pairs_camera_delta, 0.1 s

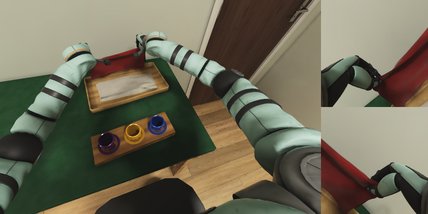R -102 -291 656, -25 15 96, -34 -94 6, 0, tips 13 33 103, 19 43 104, 4 42 104. L -317 -216 588, -25 15 96, 35 94 -6, 0, tips 13 -35 103, 17 -45 105, 3 -43 104. Base. Camera 529, 5 -58 -81

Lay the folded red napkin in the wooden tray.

R: position x=+9 y=+42 z=+18 rotation rx=-0.6 ry=+0.4 rz=-0.3 thumb thumb_x=+1 thumb_y=+14 thumb_z=-6 index index_x=-2 index_y=-8 index_z=-3 middle middle_x=+0 middle_y=-4 middle_z=-2 | L: position x=+8 y=+41 z=+19 rotation rx=-0.6 ry=+0.4 rz=-0.3 grip=+1 thumb thumb_x=+1 thumb_y=-13 thumb_z=-6 index index_x=-1 index_y=+11 index_z=-4 middle middle_x=+0 middle_y=+2 middle_z=-1 | base forward=+0 left=+0 turn_left=+0.0
